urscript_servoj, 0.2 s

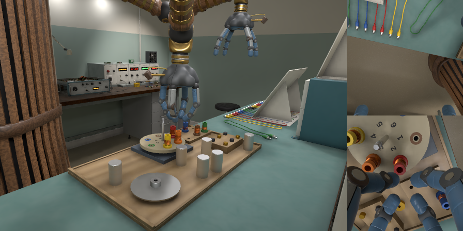R joints 29 83 -123 113 69 -64 20, 520 -61 116, 0 0 -100, 32 95 0, 31, tips 0 -25 178, 25 0 178, 0 25 179, -25 1 178. L joints 45 72 -74 83 69 -103 145, 777 327 338, 0 0 -100, 37 -93 0, 195, tips 0 110 179, 110 0 179, 0 -110 179, -110 0 179. Torso joints 566. Camera 548 -838 330, -5 96 -26, 100 6 3
servoj([0.5060, 1.4507, -2.1398, 1.9748, 1.2004, -1.1136, 0.3483]) # right
rq_move(214) # right
set_thumb([0.000, -0.025, 0.178]) # right
set_index([0.025, 0.000, 0.178]) # right
set_middle([0.000, 0.025, 0.179]) # right
set_ring([-0.025, 0.001, 0.178]) # right
servoj([0.7866, 1.2515, -1.2863, 1.4567, 1.2091, -1.7998, 2.5320]) # left
rq_move(0) # left
set_thumb([0.000, 0.110, 0.179]) # left
set_index([0.110, 0.000, 0.179]) # left
set_middle([0.000, -0.110, 0.179]) # left
set_ring([-0.110, 0.000, 0.179]) # left
set_torso([0.566])

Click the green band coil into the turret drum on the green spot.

servoj([0.4668, 1.4300, -2.0998, 1.9131, 1.2311, -1.1377, 0.4603]) # right
rq_move(201) # right
set_thumb([0.000, -0.030, 0.178]) # right
set_index([0.030, 0.000, 0.179]) # right
set_middle([0.000, 0.030, 0.179]) # right
set_ring([-0.031, 0.001, 0.179]) # right
